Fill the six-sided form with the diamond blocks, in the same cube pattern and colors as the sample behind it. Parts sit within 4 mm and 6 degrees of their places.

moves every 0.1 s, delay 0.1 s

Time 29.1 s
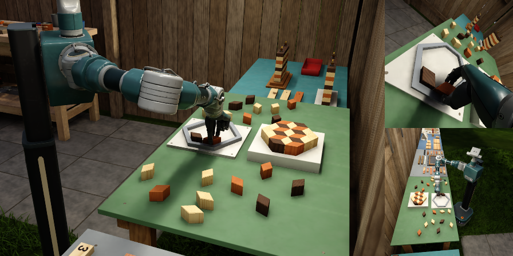C525 R521652560499600500535501594032t515524624i523571625m507570625r490542556l478542551e480577468

R499491501t500497500i500502500m500502500
R499483501t500494500i500505500m500506500r500499501l500499501
R498478498t500494500i500506500m500506500r500497503l500500503
R497480486t500495500r500498506l500499504
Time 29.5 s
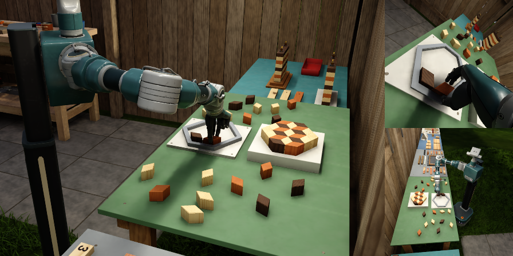C525 R521650560499600499535501594039t515520624i524574625m507574625r490542556l478542551e480576467

R494487471500499500500m500502500l501498506
R493492454500498499500r500500503
R491494444r500500502l500500502
R491498437500498499500r500500502l500500502
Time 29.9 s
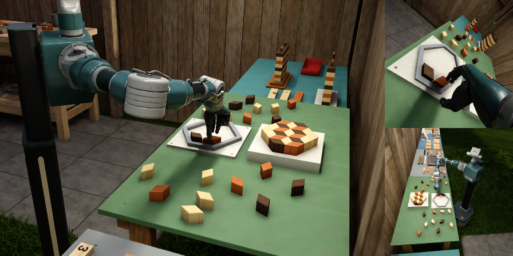C525 R520643549500600499534501594048t515515624i524578625m507578625r490540562l478540557e471577459

R490500436500498500500r500500502
R491501436500497500500r500500502
R491501436r500500502e454512483
R491502435500497500500l501499501e457513487
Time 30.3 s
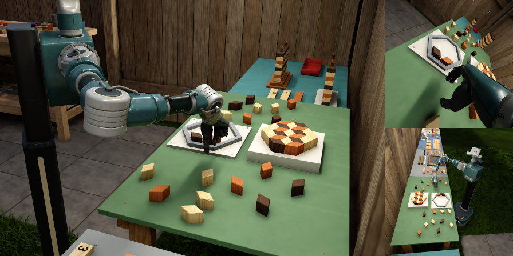C525 R516643523500600500531500595048t515515624i524578625m507578625r490540565l478540559e450582447

R491503435e460514490
R491505436500498500500e468512494
R491507437499498500500e473510496
R492508445499497500500
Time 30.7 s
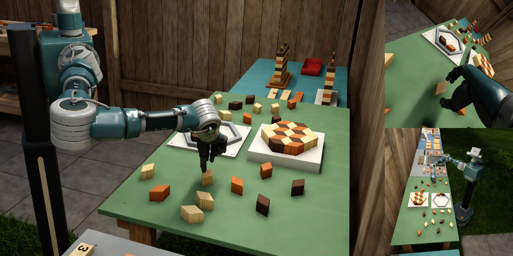C525 R512645496501600501529499596048t515515624i524578625m507578625r490540566l479539560e433587443

R493508454
R495508467
R497506478499499500500
R498503490
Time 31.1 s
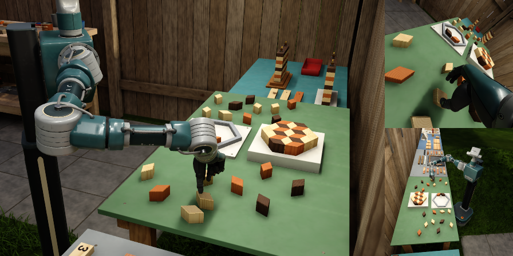C525 R509648476501600500526500597048t515515624i524578625m507578625r490540566l479539560e427589442

hold
hold
hold
hold
R499508501500501500500t500503500i500498500m500497500
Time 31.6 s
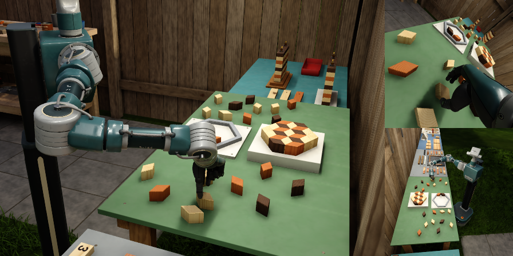C525 R509649473500600500525500597048t515515624i524578625m507578625r490540566l479539560e426589442

R499516501t500508500i500492500m500492500
R499517500t500501500i500498500m500498500
R500512501t500505499i500498500m500498499r500501499l500500499
R499506501t500501500i500499500m500498500r500501500
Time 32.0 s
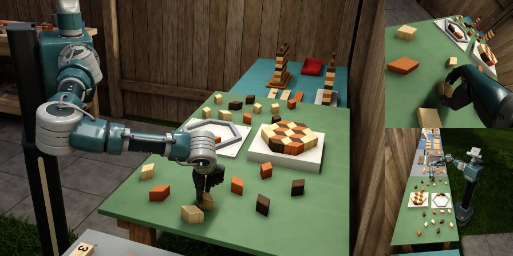C525 R509654473500600500526500597040t515519624i524574625m507574625r490540566l479539560e427589442

Rt500503500i500496500m500495500
Rt500503500i500496500r500500501
Rt500503500i500496500m500496500
R499496501t500500501i500496500
